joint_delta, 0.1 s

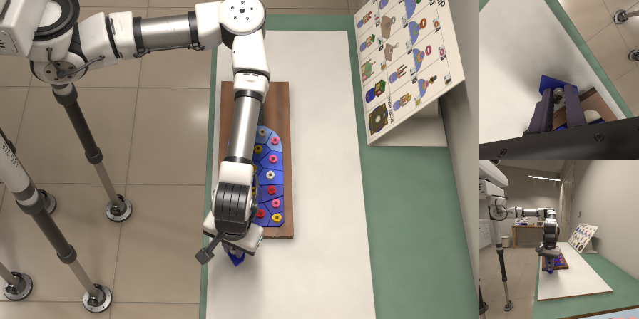R joints -20 94 102 113 91 78 17, 610 -259 62, 0 1 -100, -94 33 0, 16. Torso joints 625. Base. Camera 680 -727 1246, -6 50 -86, 99 11 0

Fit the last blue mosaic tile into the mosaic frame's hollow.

R485515484513483509618484 B500500500
